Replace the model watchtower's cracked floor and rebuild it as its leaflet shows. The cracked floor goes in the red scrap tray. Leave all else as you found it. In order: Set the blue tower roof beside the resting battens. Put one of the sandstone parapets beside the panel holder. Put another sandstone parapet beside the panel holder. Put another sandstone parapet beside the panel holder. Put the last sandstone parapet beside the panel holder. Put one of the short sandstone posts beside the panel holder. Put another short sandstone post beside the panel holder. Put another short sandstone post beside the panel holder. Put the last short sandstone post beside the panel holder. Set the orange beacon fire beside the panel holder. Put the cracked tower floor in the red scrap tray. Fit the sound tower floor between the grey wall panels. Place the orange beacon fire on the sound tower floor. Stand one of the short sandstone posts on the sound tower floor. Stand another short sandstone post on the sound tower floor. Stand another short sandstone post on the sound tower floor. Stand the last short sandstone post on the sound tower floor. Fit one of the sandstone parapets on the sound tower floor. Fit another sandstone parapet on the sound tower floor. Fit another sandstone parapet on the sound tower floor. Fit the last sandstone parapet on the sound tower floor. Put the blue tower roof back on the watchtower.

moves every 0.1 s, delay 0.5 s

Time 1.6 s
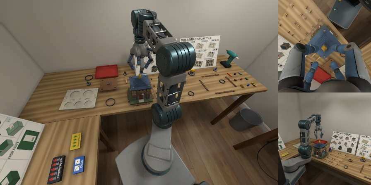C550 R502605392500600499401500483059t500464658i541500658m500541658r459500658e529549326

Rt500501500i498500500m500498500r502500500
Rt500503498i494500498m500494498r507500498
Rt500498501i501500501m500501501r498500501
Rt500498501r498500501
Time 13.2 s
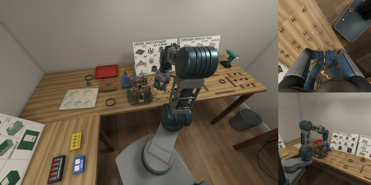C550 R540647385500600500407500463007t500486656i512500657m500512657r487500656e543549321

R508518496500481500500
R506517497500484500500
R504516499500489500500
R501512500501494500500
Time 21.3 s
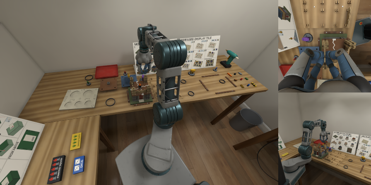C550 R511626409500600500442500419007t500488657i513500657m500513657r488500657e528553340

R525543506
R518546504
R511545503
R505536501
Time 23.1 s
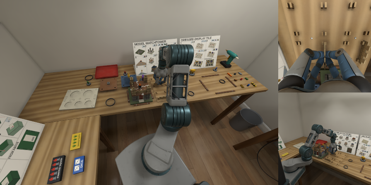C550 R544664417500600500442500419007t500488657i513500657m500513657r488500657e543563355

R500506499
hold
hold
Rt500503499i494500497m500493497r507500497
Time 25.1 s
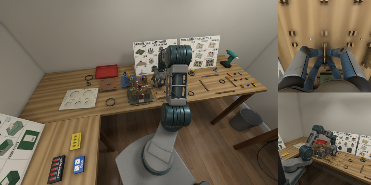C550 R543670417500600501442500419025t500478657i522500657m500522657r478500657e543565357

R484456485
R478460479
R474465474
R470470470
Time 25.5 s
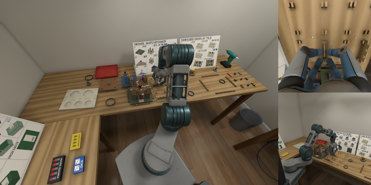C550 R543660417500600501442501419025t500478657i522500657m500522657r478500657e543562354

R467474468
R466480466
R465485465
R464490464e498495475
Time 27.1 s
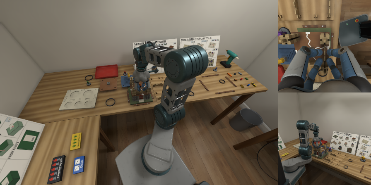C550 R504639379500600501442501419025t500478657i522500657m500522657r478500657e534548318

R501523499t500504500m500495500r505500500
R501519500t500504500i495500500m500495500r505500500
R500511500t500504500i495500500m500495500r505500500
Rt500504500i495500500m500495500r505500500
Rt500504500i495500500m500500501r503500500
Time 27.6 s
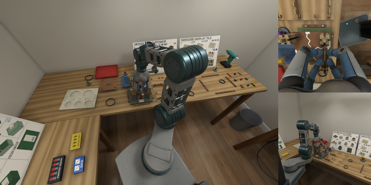C550 R504641379500600501442501419024t500478657i522500657m500521657r478500658e534548319

Rt500501499i497500498m500497498r503500498
Rt500504497i492500495m500492495r509500495
Rt500507496i488500493m500486493r514500493
R500498500t500508496i487500493m500487493r514500492
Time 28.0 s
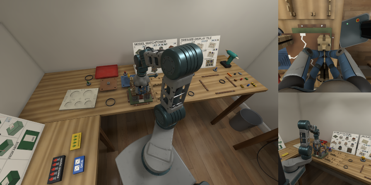C550 R504649379500600499442500419012t500484657i516500657m500515657r485500658e532548323

R500490500r513500493
R500480500t500506497
R500470500i489500494
R501464500
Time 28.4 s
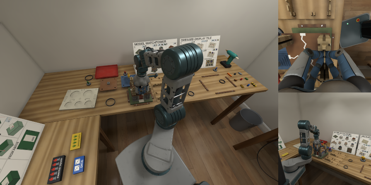C550 R504649379500600500442500419009t500486657i514500657m500514657r486500658e532548323

R503464501500500500500
R508469503
R522482510
R538495517
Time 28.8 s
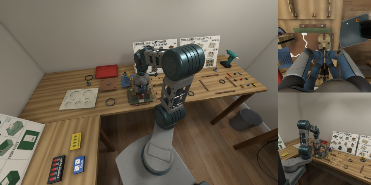C550 R504644379500600500442500419006t500487656i512500656m500513657r487500657e533548321

R547508521
R549517522
R547524521
R545529520
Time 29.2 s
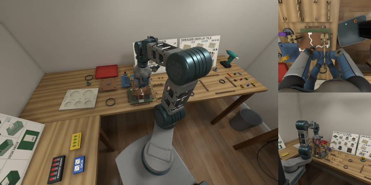C550 R506630379500600500442500419007t500487656i512500656m500513657r487500657e536548316

R541535518
R536540516
R528546512
R520548509
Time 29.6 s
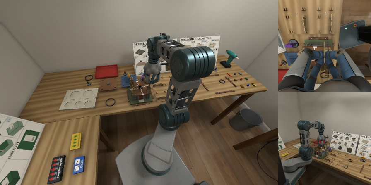C550 R524632387500600499442499419007t500487656i512500656m500513657r487500657e540548320

R510540505
R503528502
R500514500
R500505500
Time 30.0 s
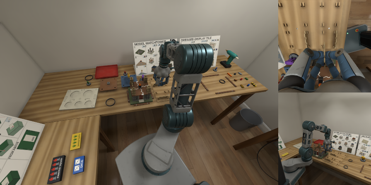C550 R541646395500600499442499419007t500487656i512500656m500513657r487500657e544551330

hold
hold
R499500500
hold
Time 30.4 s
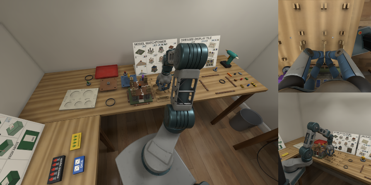C550 R547663397500600499442499419007t500487656i512500656m500513657r487500657e546555340

hold
hold
R499505500
R498510500500501500500
R498511500
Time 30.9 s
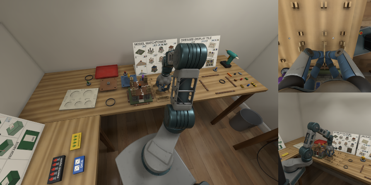C550 R547664398500600500442500419007t500487656i512500656m500513657r487500657e546555340

R499509500
R500508500
R500508500
R500505500
hold
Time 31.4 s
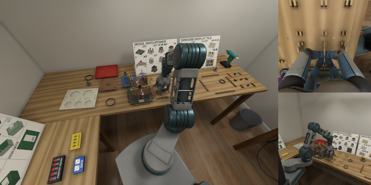C550 R547666398500600500441500419007t500487656i512500656m500513657r487500657e546556342

hold
Rt500504498i492500496m499491495r510500495
Rt500501499i497500498m500497498r503500498
Rt500499500i501500500m500501500r499500500
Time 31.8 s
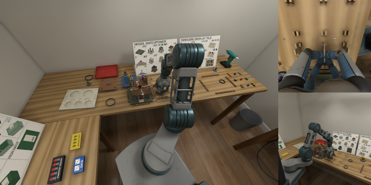C550 R546670398500600500441500419007t500487656i512500656m500513657r487500657e546557344

Rt500497500i503500500m500503500r497500500
Rt500495500i505500500m500505500r495500500
Rt500492500i508500500m500508500r491500500
Rt500493501i507500501m500508501r492500500
Rt500497501m500504501r496500500
R500500500
hold
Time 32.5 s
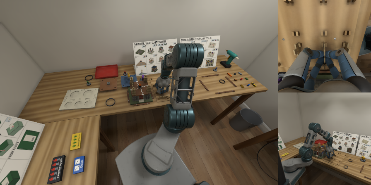C550 R546670398500600500441500419012t500484656i515500657m500515657r485500657e546557344

hold
R500491500
R500480500500501500500
R499471500500505500500
R497468500500510500500
R494469499500515500500
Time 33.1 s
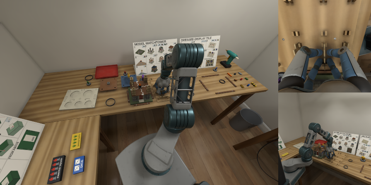C550 R546670398500600500441500419025t500478657i522500657m500522658r478500657e546557344

R490470498500518500500
R485472498499519500500
R481475498499519500500
R478478498500519500500
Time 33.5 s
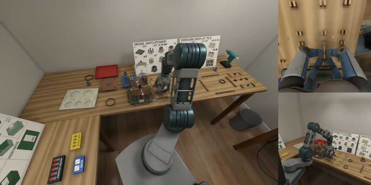C550 R546663398500600500439500421025t500478657i522500658m500522658r478500657e546555340

R476480497500519500500
R474482496499519500500
R472484497499520500500e491498495
R471486497500520500500
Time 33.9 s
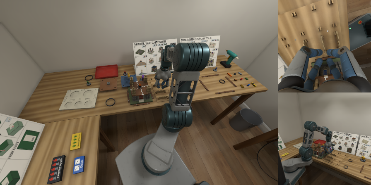C550 R542650397500600501421500439025t500478657i522500658m500522658r478500657e543551333

R471488496500519501500
R470490496499519501500
R469491496499519500500
R469493496500519500500
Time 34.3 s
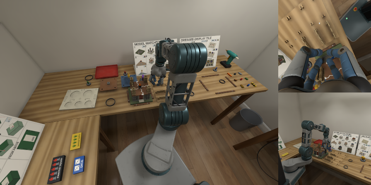C550 R532641396500600501407500463025t500478657i522500658m500522658r478500657e538550329

R469494496500519500500
R469495496500519500500
R468497496500519501500
R468499496500519501500
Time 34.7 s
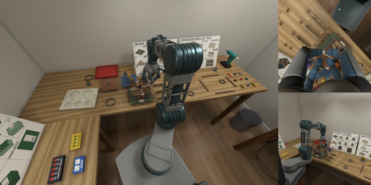C550 R520636394500600500400500492025t500478657i522500658m500522658r478500657e534549327

R469501496500520500500
R470505497500519500500
R473510497500517500500
R483513497500513501500
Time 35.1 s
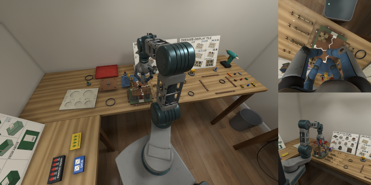C550 R506633393501600500402501520025t500478657i522500658m500522658r478500657e527549326

R493513498500508501500
R499509500
R500505501
R500501500500500500500
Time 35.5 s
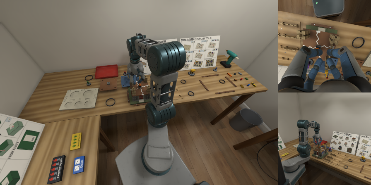C550 R493634391501600500412500547025t500478657i522500658m500522658r478500657e521549327

hold
hold
hold
R500511500t500504500i495500500m500495500r504500500
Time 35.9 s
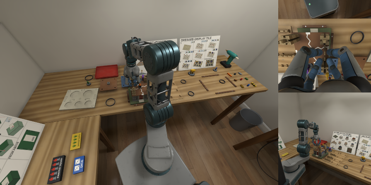C550 R488639390500600500419500558025t500478657i522500658m500522658r478500657e517549329

R501521499
R501523500t500504500i495500500m500495500r504500500
R500519500t500504500i495500500m500495500r504500500
R500511500t500504500i495500500m500495500r504500500
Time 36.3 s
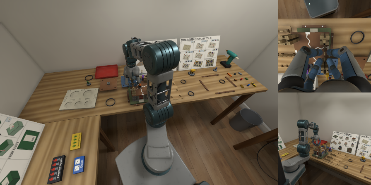C550 R488639390500600500419500558025t500478657i522500658m500522658r478500657e518549329

Rt500505500i495500500m500495500r504500500
Rt500501500i494500500r504500500
Ri498500499m500498499r501500500
Rt500504498i494500496m500493496r505500497
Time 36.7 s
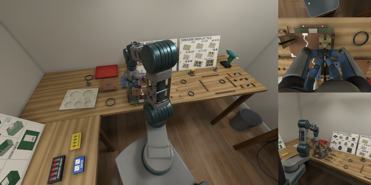C550 R489647390500600500419500558016t500482657i517500658m500517658r482500657e517550331

Rt500508496i489500493m500488493r510500494
R500498500t500510495i485500492m500485492r513500493
R500490500i486500493
R500481500t500508496
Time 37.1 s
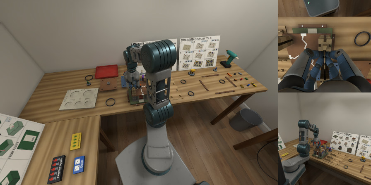C550 R489649390500600500419500558010t500485658i513500659m500514658r485500658e516550332

R500472500i487500493
R500466500m500487493
R501466501
R502471502499498500500
R508480509499492500500
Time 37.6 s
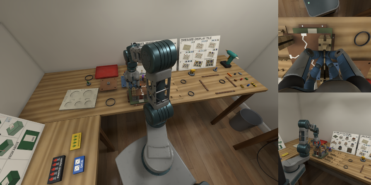C550 R489647390500600500419500558007t500487657i512500657m500512657r487500656e516550331

R516489517499487499500
R523494523500484499500
R526497525500482500500
R527499526500481500500
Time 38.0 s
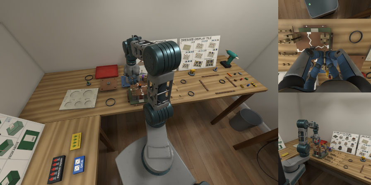C550 R489634390500600501419499558007t500487657i512500657m500512657r487500656e518549327

R528501527500481500500
R527503527501481500500
R526504527501481500500
R526506526501481500500
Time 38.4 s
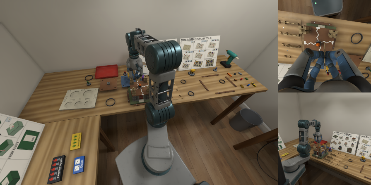C550 R495628396500600500410501544007t500487657i512500657m500512657r487500656e520549330

R526507526500481500500
R527509526500481500500
R526511526501481500500
R525513525501480500500
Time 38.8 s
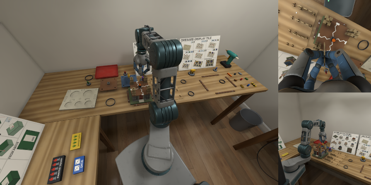C550 R506628408500600499401500517007t500487657i512500657m500512657r487500656e524552339

R524514524501481500500
R524517524501481500500
R523519523501481500500
R521523521501481500500
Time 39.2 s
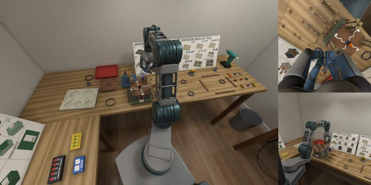C550 R518631419500600499401500489007t500487657i512500657m500512657r487500656e528557349

R519526519501481500500
R517529517501481500500
R513531514501481500500
R509533510501481499500
